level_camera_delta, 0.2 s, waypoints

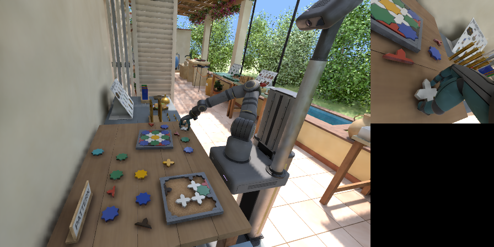R 30 548 1063, 0 100 0, -92 0 40, 26, tips 13 12 104, 13 66 105, 5 36 62. Base. Camera 561, 3 43 90, 100 -7 0

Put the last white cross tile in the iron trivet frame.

R501500501500500500501t500500500i500501500m500500500
